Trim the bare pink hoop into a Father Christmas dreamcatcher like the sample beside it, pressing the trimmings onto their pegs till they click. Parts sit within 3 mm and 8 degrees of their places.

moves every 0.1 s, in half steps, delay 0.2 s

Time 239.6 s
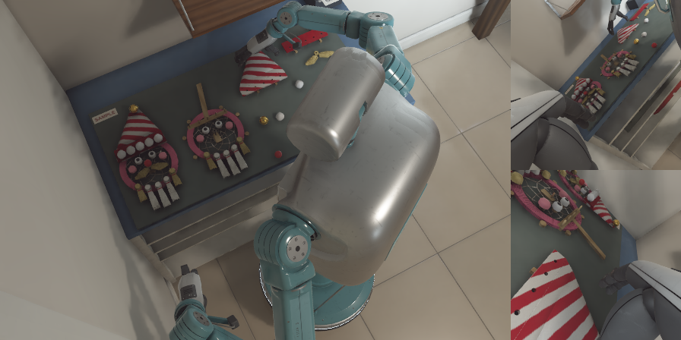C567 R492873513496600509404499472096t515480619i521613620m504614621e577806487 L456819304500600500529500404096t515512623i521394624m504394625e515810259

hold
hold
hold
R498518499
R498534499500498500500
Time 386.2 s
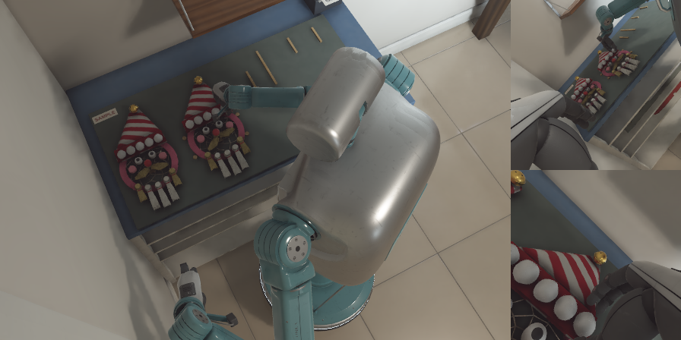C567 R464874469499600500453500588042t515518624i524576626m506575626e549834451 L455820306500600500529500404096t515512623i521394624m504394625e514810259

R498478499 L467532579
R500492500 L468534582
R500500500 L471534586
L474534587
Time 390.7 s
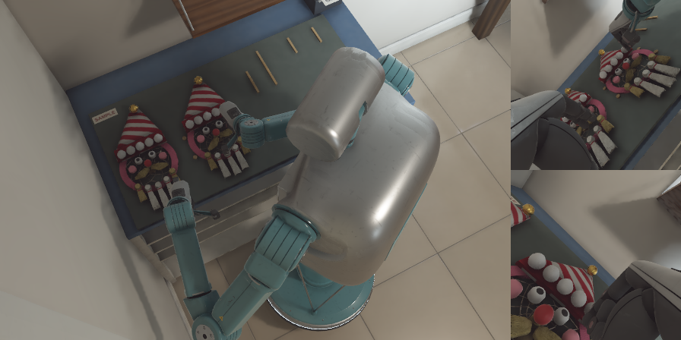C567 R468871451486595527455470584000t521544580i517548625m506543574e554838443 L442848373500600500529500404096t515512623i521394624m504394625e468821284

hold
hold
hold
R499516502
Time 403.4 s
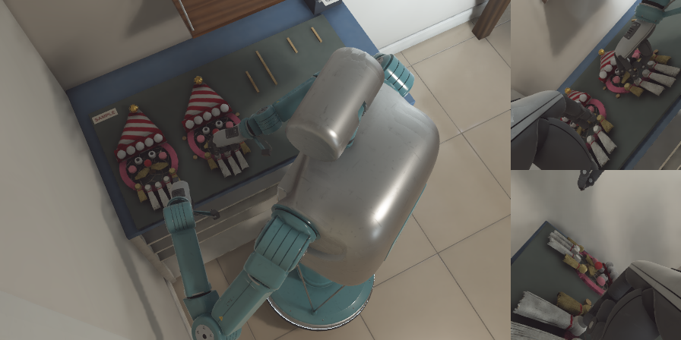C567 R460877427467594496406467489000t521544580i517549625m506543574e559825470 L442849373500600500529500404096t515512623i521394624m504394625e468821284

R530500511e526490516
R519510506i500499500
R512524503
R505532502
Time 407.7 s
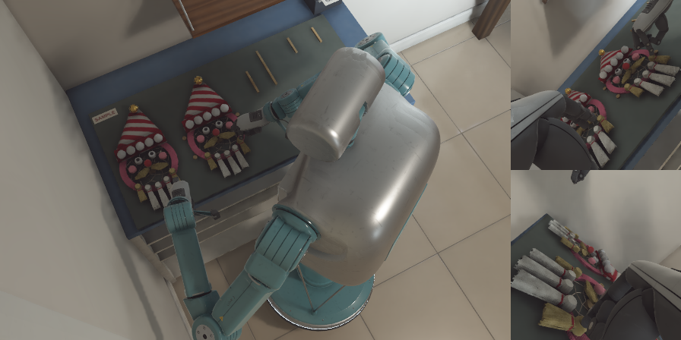C567 R478878441466594496407466489000t521543580i518544623m506543574e578818478 L442848373500600500529500404096t515512623i521394624m504394625e468821284

Ri499502501
hold
Ri499503501
R504526502i499504501
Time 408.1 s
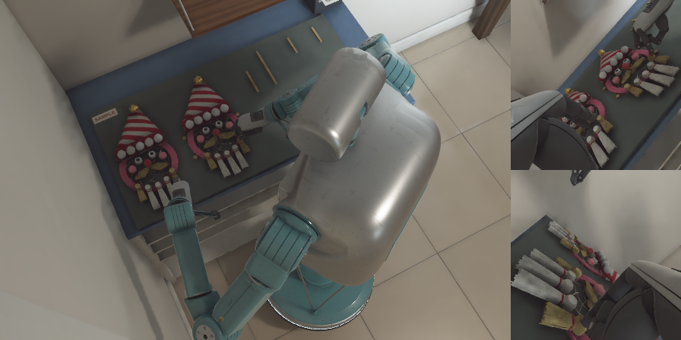C567 R478878441465594495407465488000t521543580i518545623m506543574e579819478 L442848373500600500529500404096t515512623i521394624m504394625e468821284

R499506502i499505501
R493490506i499504501
R485480515
R474478534i499502501
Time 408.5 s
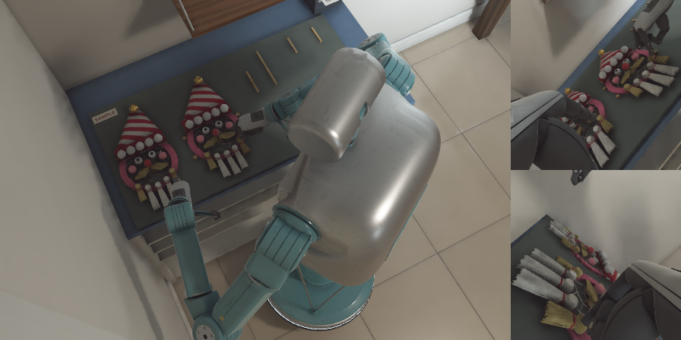C567 R479878441467594496407466489000t521544580i517547624m506543574e579818478 L442849373500600500529500404096t515512623i521394624m504394625e468821284

R459488558i500501500
R455500563e461470524
R466508546
R484518526
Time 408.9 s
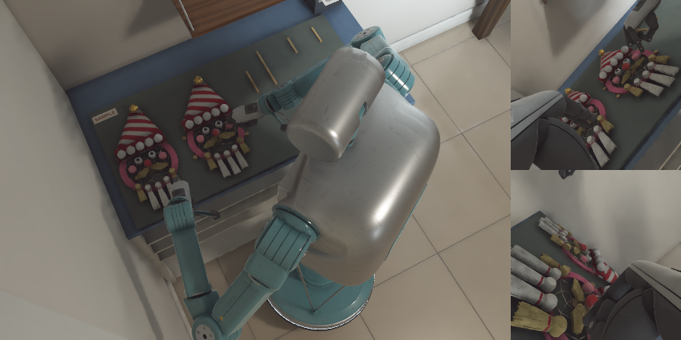C567 R475875446468595496406467489000t521544580i517548625m506543574e574814482 L442848373500600500529500404096t515512623i521394624m504394625e468821284

R498526510
R505530502
R506524501
R510528502i500499500
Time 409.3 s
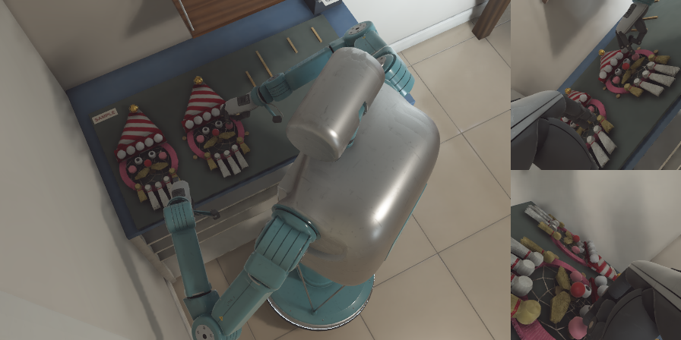C567 R469878455468595496406468489000t521544580i517548624m506543574e570812483 L442848373500600500529500404096t515512623i521394624m504394625e468821284

R512534503i499504501
R510536502i499502501
R504536502
R499536502i500501500
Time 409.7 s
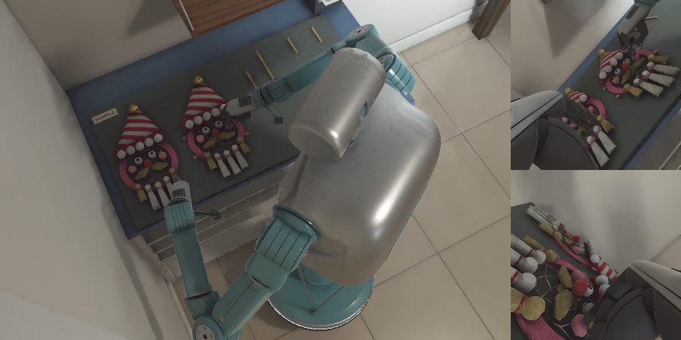C567 R469879455465594496407465488000t521544580i517549625m506543574e571814482 L442848373500600500529500404096t515512623i521394624m504394625e468821284

Ri500497499
hold
Ri500501500
Ri500501500
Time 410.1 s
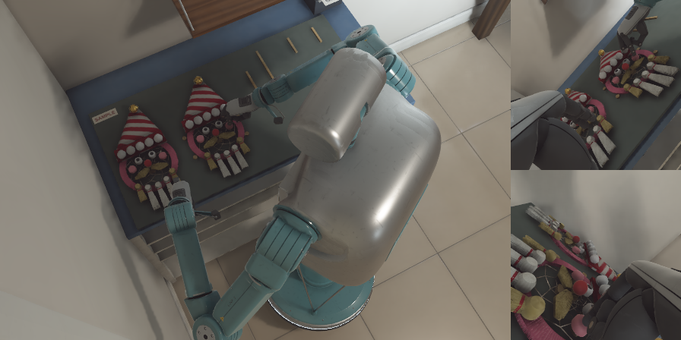C567 R469879455465594495407465489000t521544580i517547624m506543574e570814482 L442848373500600500529500404096t515512623i521394624m504394625e468821284

R506532501
R502514501
R498496499
R494486499
R488478501
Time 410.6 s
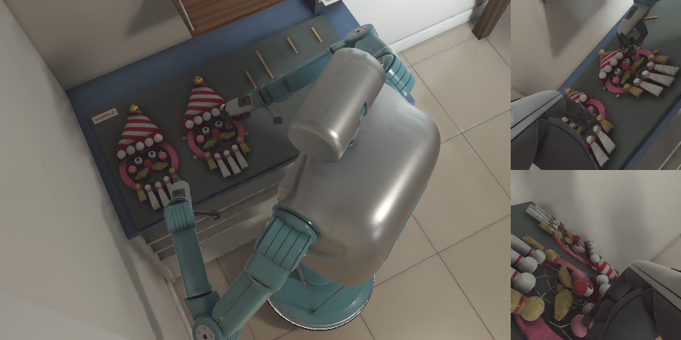C567 R469879455467594496406466489000t521544580i518546624m506543574e570814482 L442849373500600500529500404096t515512623i521394624m504394625e468821284

R471478502
R456486505
R460500502
R476512500
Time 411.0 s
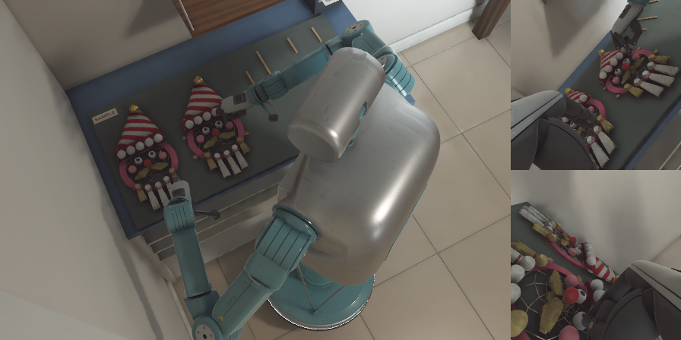C567 R464875455467594496406467489000t521544580i518545624m506543574e567811484 L442848373500600500529500404096t515512623i521394624m504394625e468821284

R493522501
R504528502
R506526501
R508524501
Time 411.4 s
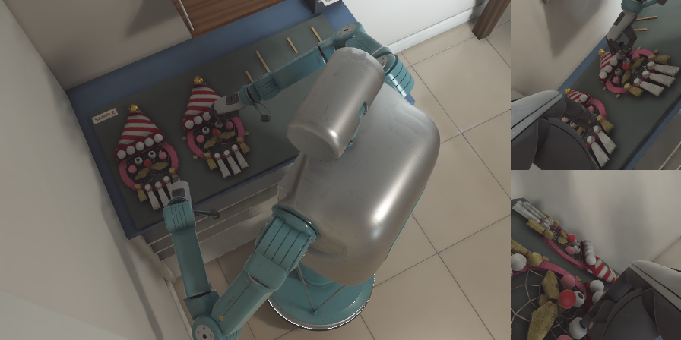C567 R460878456468595496406468489000t521544580i518545624m506543574e561812483 L442848373500600500529500404096t515512623i521394624m504394625e468821284

R512530503
R512534503
R507536503i499502501
R504536502i499502501
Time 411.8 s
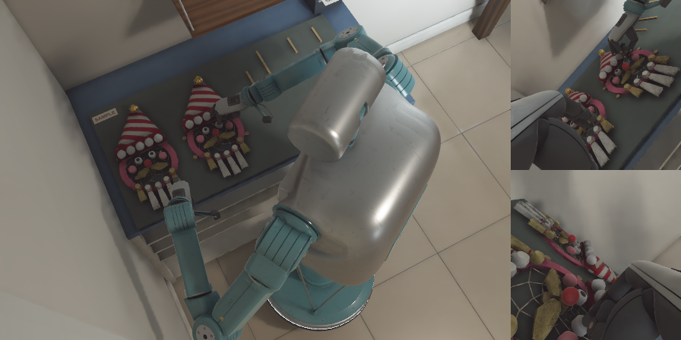C567 R461879456466594496407465489000t521544580i517546624m506543574e562814482 L442848373500600500529500404096t515512623i521394624m504394625e468821284

hold
R504536502
Ri499503501
hold
Ri499504501
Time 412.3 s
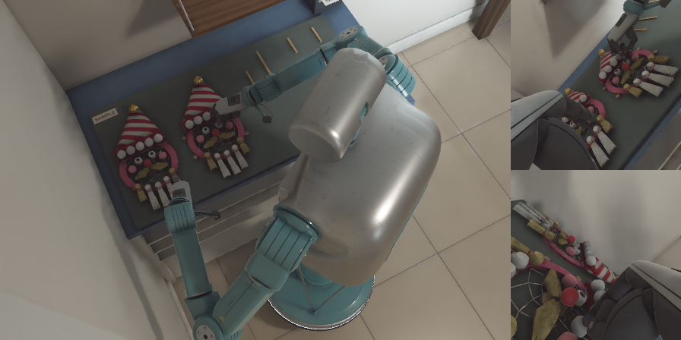C567 R460878456465594495407465489000t521544580i518546624m506543574e562814481 L442848373500600500529500404096t515512623i521394624m504394625e468821284

R504526502
R498506499
R495488498i499505502
R496478494
R496470481i499503501
